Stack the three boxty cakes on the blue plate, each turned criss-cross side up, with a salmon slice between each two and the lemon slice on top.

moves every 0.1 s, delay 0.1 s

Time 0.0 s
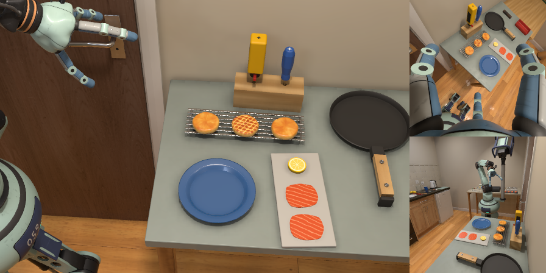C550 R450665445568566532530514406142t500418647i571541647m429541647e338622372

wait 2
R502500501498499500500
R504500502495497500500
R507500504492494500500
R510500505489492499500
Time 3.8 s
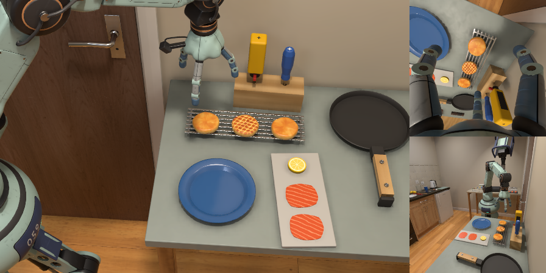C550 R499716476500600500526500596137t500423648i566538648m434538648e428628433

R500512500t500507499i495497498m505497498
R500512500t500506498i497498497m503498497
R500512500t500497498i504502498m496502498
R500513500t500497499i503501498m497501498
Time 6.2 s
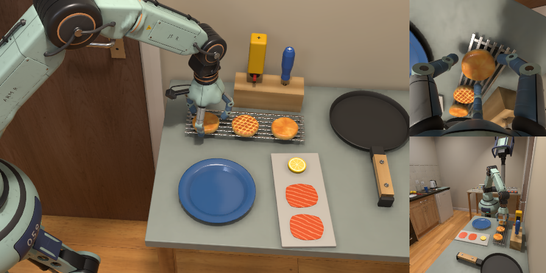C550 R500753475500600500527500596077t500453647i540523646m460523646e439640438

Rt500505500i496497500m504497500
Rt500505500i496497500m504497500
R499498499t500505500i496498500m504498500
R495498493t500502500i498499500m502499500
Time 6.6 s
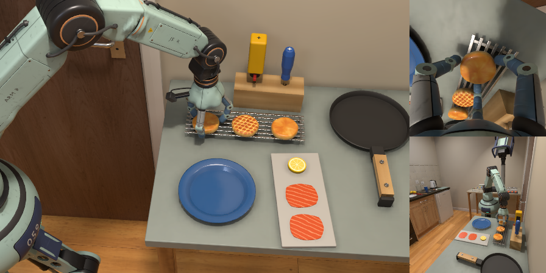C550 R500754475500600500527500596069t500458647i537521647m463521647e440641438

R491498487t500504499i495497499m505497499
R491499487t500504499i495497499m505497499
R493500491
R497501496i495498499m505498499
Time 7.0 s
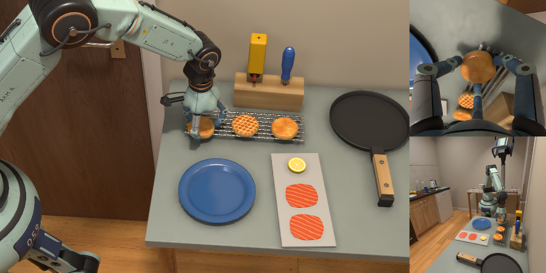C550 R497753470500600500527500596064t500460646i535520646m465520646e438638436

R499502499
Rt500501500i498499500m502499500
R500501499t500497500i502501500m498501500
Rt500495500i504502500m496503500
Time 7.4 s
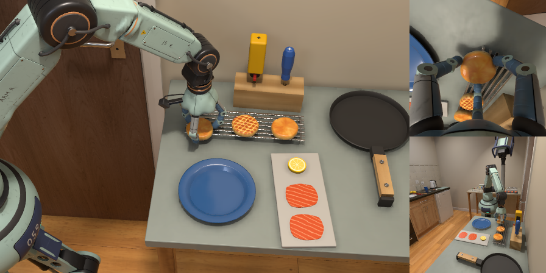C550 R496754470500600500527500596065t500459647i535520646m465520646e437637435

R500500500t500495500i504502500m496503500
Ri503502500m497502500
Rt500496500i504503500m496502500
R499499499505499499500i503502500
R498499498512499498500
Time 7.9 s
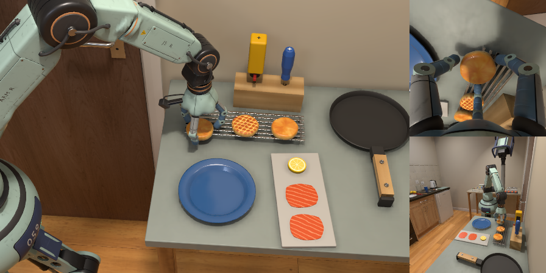C550 R496754470500600500527500596075t500454646i539523646m461523646e437637435

R497497495518500496500
R498496494522500494500
R499497494521500494500
R499498494518500495500t500501500i499499500m501500500
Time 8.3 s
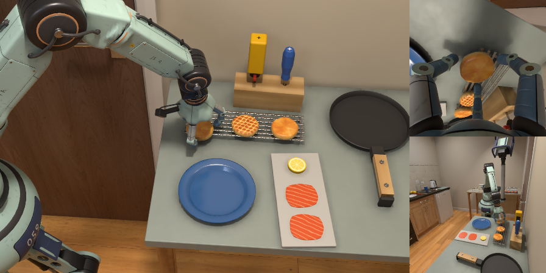C550 R495753469506597525525475593079t500452646i541524646m459524646e435632427

R499499494517500496500t500504500i495497500m505497500
R499500494517500496500i497498500m503498500
R498500494519500495500i496498500m504497500
R498500494520500494500t500502500i499499500m501499500
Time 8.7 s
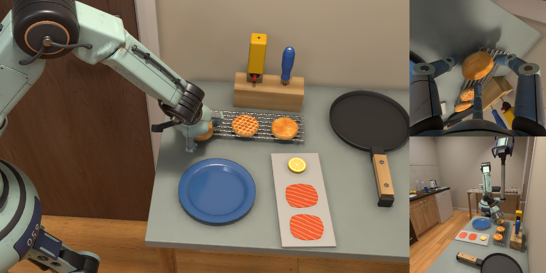C550 R495752467512586549523450583073t500455646i538522646m462522646e435631420

R499500494519500494500t500503500i495497500m505498500
R501499495515500495500t500501500i500500501m500500501
R501499497509500497500
Ri502501500m498501500
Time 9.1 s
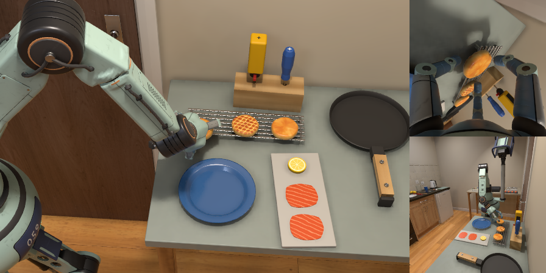C550 R495752465519569570519428567067t500458646i535520646m464521646e439634414

R500500500
hold
hold
R500502500
R500505500
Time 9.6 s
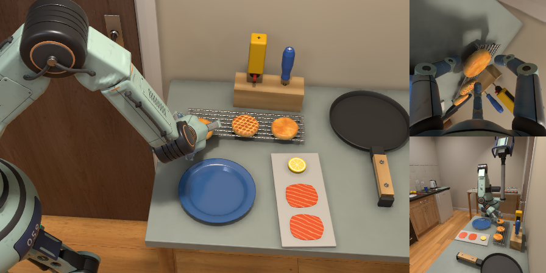C550 R495751465519567572518426565070t500457646i537521647m463521647e439634413

R500506500
R500505500
R500499500
Rt500497501
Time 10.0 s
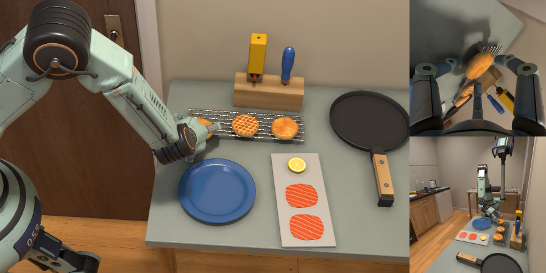C550 R495753465519567571518426565068t500460646i537521647m463522647e440635413

hold
hold
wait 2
R502500505t500501500i499500500m501500500
R503501511t500503500i497498500m504498500
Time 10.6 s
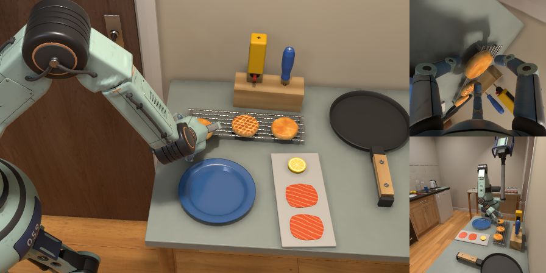C550 R495753465519567571518426565070t500458647i537521647m463522647e440635413

R503502513t500504499i495498499
R503502511t500505499i493496499m506496499
R501502505t500506499i493496499m507496499
R500502499m505497499
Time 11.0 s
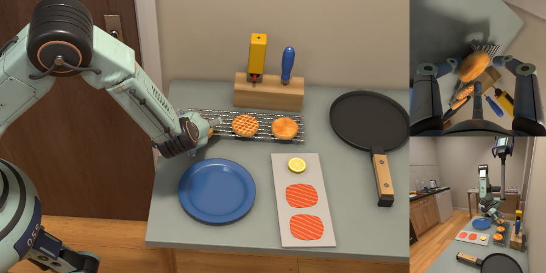C550 R496753470519567571518426565061t500461646i533519646m466520646e441636416

R499502496t500508501i497498501m503498501
R499501497t500510501i493496501m507496501
R500501498t500510501i491495501m509495501
R500500498t500501499i497498499m503498499
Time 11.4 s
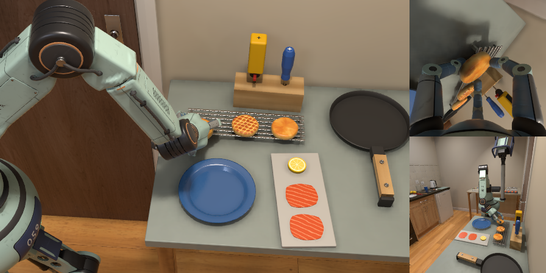C550 R496754469519567572518426565045t500471647i527516647m473516647e441637415

Rt500505498i492495497m508495497
R499500499t500507498i492494497m508494497
R499500499
R500499499t500505499
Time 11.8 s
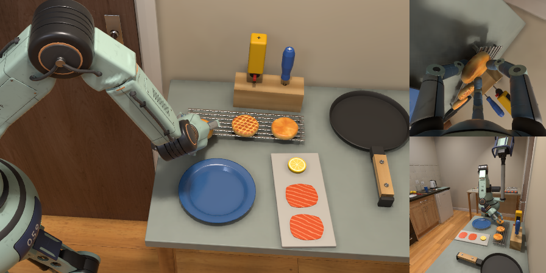C550 R496754468519567572518426565033t500475646i521513645m479513645e441636415

R500497499501500499500i496497499m504497499
R500496499t500504499i496497499
R500497499501500500500i497497499m503497499
hold
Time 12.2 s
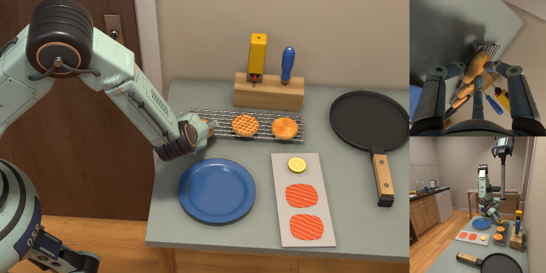C550 R496753468520566572517425564025t500478645i516511645m483511645e441636415

Rt500504499i498497499m502498499
Rm502498499
hold
hold
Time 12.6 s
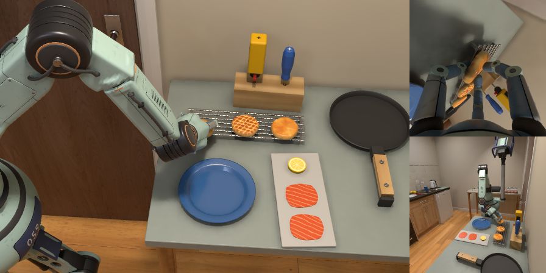C550 R496752468520566573518425563022t500479646i515510644m484510644e441636414

R499499500m502498500
R499497500501500500500i499498500
R500495500501500499500m501498500
R500490500501500499500
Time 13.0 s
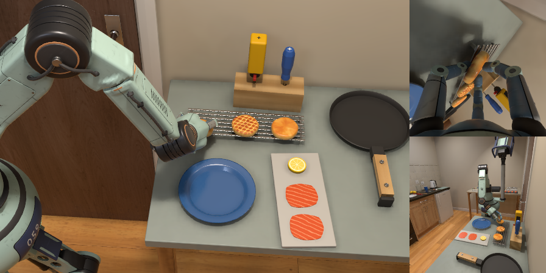C550 R496752468520565573518424563021t500480646i515510644m485510645e440635414

R500484500i498498499m501498499
R500478499501501501500
R500474498502503503500
R501475494504509508500
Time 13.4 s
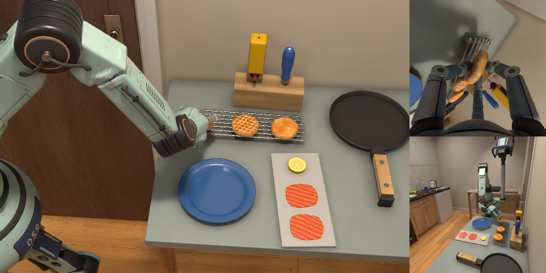C550 R496744467520564574519423561020t500480645i514509645m485509645e435630413

R502480490506515514500
R503487485510523522500
R504494481513529528500
R505497478515532531500
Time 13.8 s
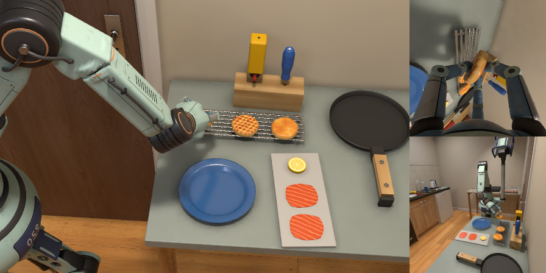C550 R497736462525562575554427542020t500480645i514509645m485509645e431627410

R504498478516533532500
R504499478518533533500
R504500477519533533500
R504501477519533533500
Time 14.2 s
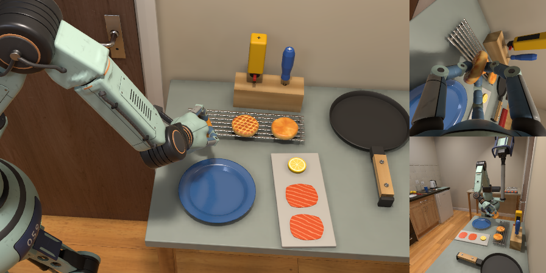C550 R499735454532558575589455497020t500480645i514509644m485509645e430627407

R504501478520532532500
R505501478521531531500
R505502477522532532500
R504503478523531531500
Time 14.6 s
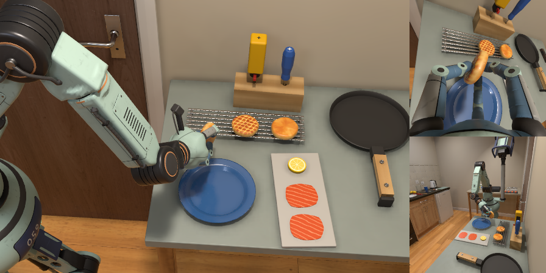C550 R501735444541553574584509446020t500480645i514509644m485509645e431627402

R504504478524531531500
R504504477525530530500
R504504478526530529500
R504505478526529529500
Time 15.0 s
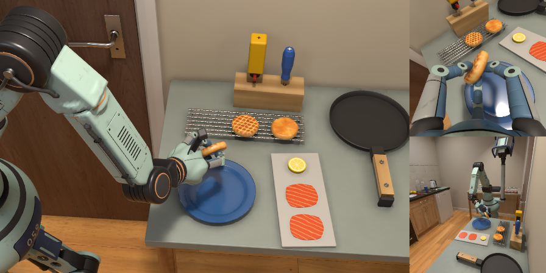C550 R503737434551549570535563431020t500480645i514509644m485509645e432629398

R504507479526527527500
R504512483522522521500
R503517487516516515500
R502520493509510509500
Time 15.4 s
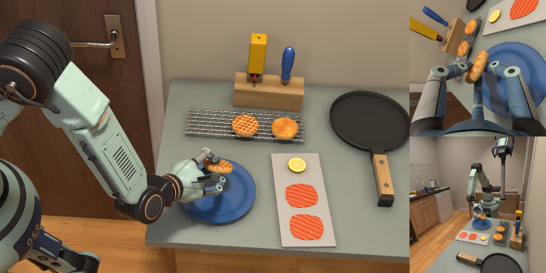C550 R505740425560546566480588457020t500480645i514509644m485509645e435632394

R501520497504505504500
R500517499
R499511500
R499505500
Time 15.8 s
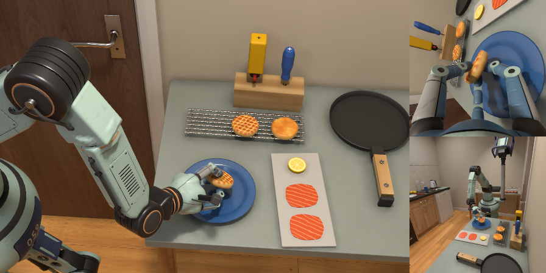C550 R506749423562545564469589467020t500480645i514509644m485509645e440638391

hold
hold
R499503500499500501500
R498507499498500502500
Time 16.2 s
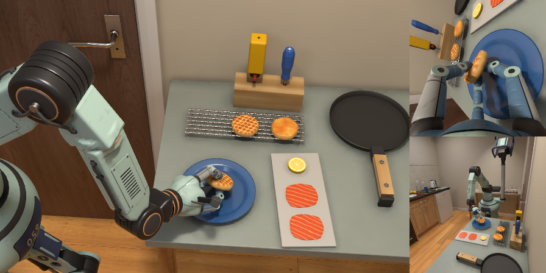C550 R506750422562546564469589467020t500480645i514509644m485509645e441639391

R497510499497500503500
R496512499496500504500
R497510499495500505500
R498506499494500506500
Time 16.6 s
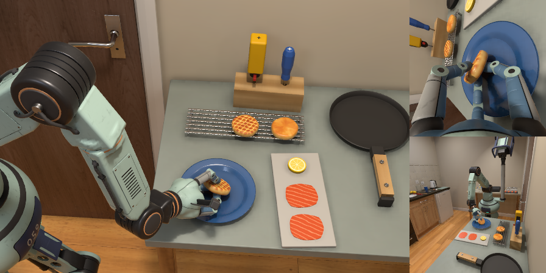C550 R504755422559552562464586462020t500480645i514509644m485509645e442640392

R498503499492500508500
R498501499491500510500m501499500
R497500499489500512500t500501500i502499500m499500500
R497499499487500513500t500495501i507503502m494503501
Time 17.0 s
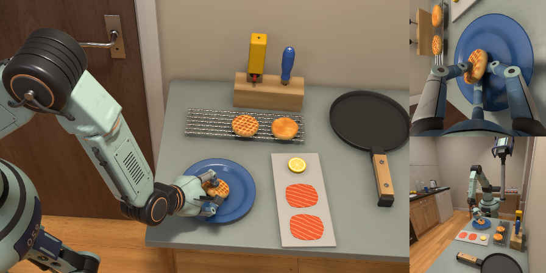C550 R503757421551566555454575453020t500481645i514509644m485510645e439636395

R497499497486500514500t500491501i510505502m491504501
R496499496485500514500t500492501i509504502m491504502
R497498495488500511500t500488501i513506501m488506501
R497496494492500507500t500494500i507503500m493503500
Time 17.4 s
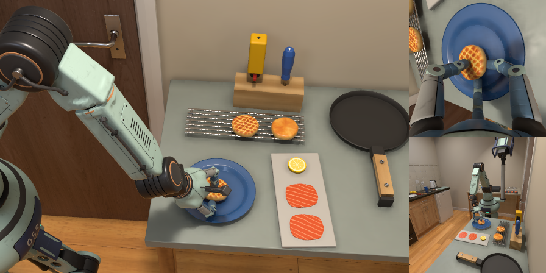C550 R501757419536584539441554439038t500472646i523514646m477514646e434630400

R495490493497500502500t500494500i506504500m494503500
R494483494502500497500i503502500
R493478494505500495500i502501500
R494476494506500495500
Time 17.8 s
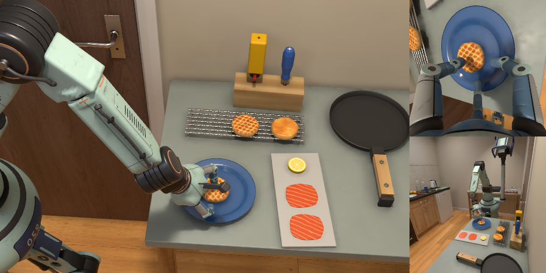C550 R499751417536585537441552438053t500465647i530517647m470517646e429626401

R497484496504500496500
hold
hold
hold
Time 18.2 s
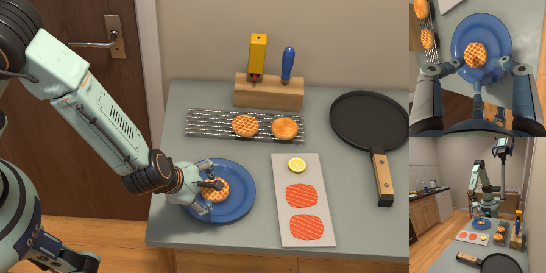C550 R498746415540582541443557441054t500465647i531517647m470517647e424623400

R506499499497496497500
R515497496493491494500t500501500i499499500m501500500
R529495492487483488500t500505499i494497499m506497499
R541493489481476482500t500502500i498499500m502499500
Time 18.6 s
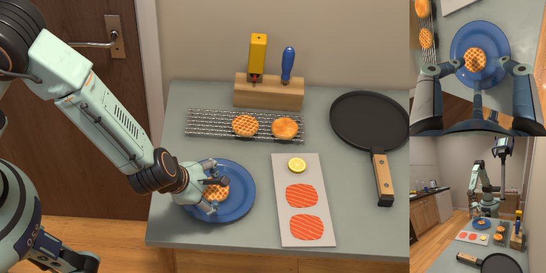C550 R503745414541582539454556431053t500465647i530517647m470517647e425623400

R550492487477472478500t500503499i496498499m504498499
R556492485474468476500t500499500i500500501m499500500
R556494485473467475500t500503499i496498499m504498499
R556497485473467475500t500502501i499500501m501500501
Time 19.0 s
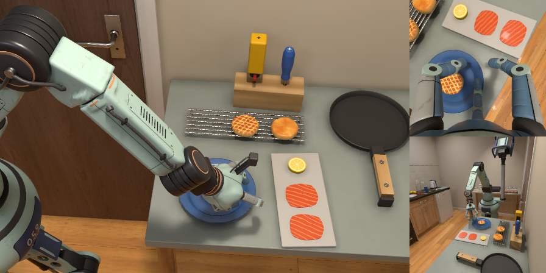C550 R526742408552579532508533406046t500468646i527516646m473515646e432628399

R555500484474469476500t500502500i496498499m503498500
R554503484475469476500t500501501i500500501m500500501
R547509486478473478500t500502499i496497499m504498499
R539514488481477481500t500501500i501500500m499500500
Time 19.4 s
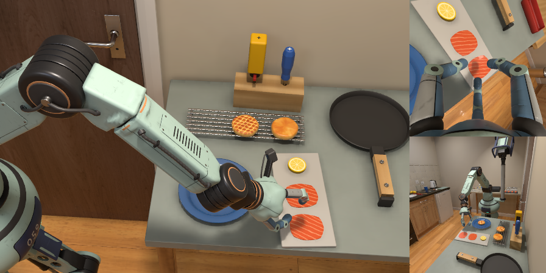C550 R549742402564570532556486418042t500470646i525514646m475514646e443640396

R527519491486484487500
R516521495492491492500t500499501
R507517498497497496500
R502512499
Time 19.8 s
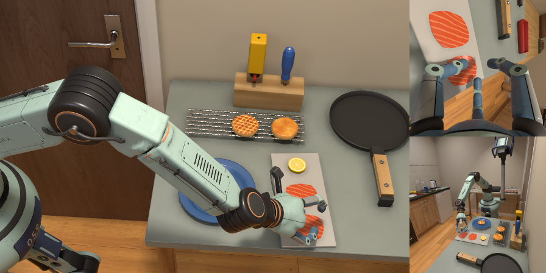C550 R560750399568565534568463436042t500471646i525514646m475514646e452653393

R500506499500500499500
hold
hold
hold
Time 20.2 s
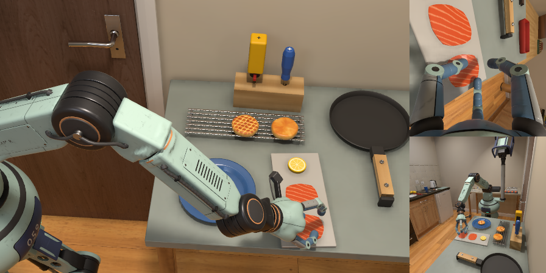C550 R560753399568564534567462437042t500470647i525514646m475514646e453655392

R501503500t500503499i498499499m502499499
R501507499t500505499i495497499m505498499
R501509499t500502500i498499500m502499500
R500509500500501499500t500503499i497498499m503498499
R500507500t500501500i500500501m500500501
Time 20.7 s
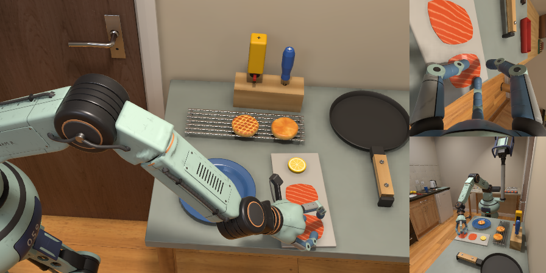C550 R561755398569564534567462436036t500474646i522513646m478513646e454657392

R499505500t500502499i497498499m503498499
R500505499t500501500
R500506499t500501500i497498499m502497499
hold
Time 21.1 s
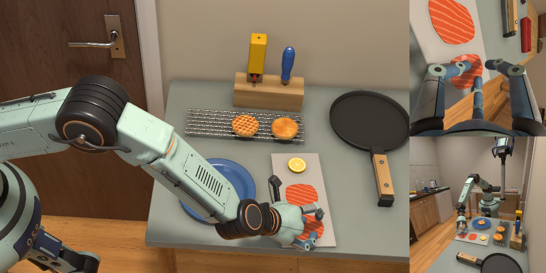C550 R560756399569564534566462436030t500478645i520512645m480513645e455657392

Rm501498500
Rt500499501i499500500
hold
Rt500499501i499500500m501498500
Rt500502500i496497498m504496498
Rt500506498i491495496m509493496
R500504498t500506498i490494496m509493496
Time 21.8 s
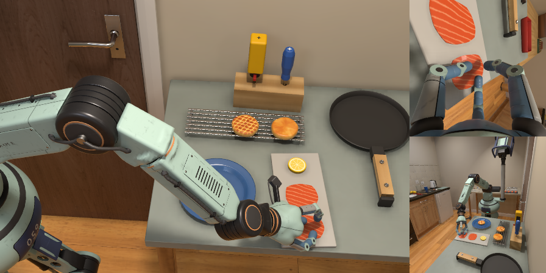C550 R560757399569564534566462436025t500480644i518510645m483512645e455658392

R500504498t500505499m507495497
R500503499t500503500i495497499m505497499
R499503499t500503500i497498499m503498499
Ri497498499m503498499
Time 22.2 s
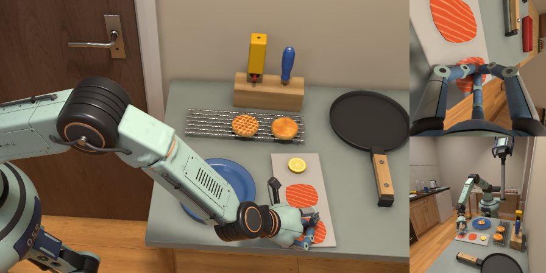C550 R560758398569564534567462436005t500488642i508505641m491505641e455658391

Rt500502500i497498499m503498499
R499502499
Rt500502500
Ri496499499m503498499
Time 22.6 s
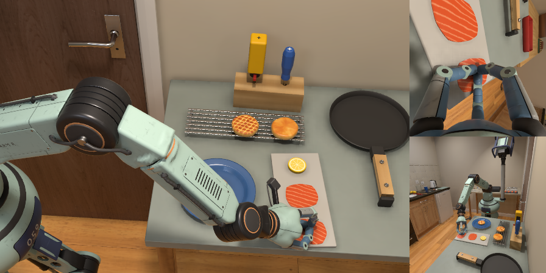C550 R559758398569564534566461436000t500491642i507503641m493504641e455658391

R500501499t500502500
R500500499i496498499m504498499
Rt500502500
R500498500t500503499i495498498m504497498
R500496500t500504499m505497498
R500493500i495497498
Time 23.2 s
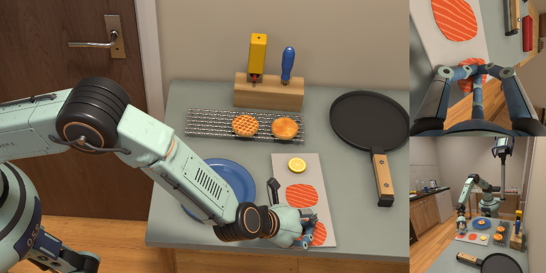C550 R559757398569564533566462436000t500491643i506503642m493503642e455658391

R500484500
R500479500t500498503i503502504m497502504
R500486500t500498503i502502504m498502504
Rt500500502i501501503m499501503
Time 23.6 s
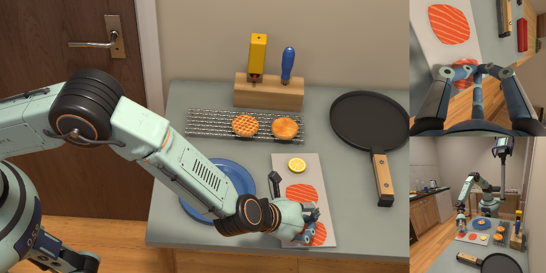C550 R559751398569564533566461436002t500490645i508504644m492504644e453654392

Rt500502501i498499501m502499501
Rt500504500i496498500m504498500
Rt500495500i504503500m496502500
R500500499t500494500i505503500m495503500
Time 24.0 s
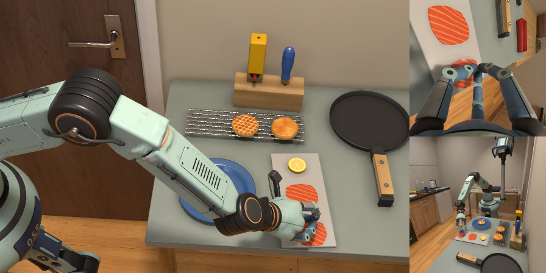C550 R559750398569564533566462436001t500492646i507504647m493504647e452653392

Rt500490500i509505500m491505500
R500499500
hold
hold
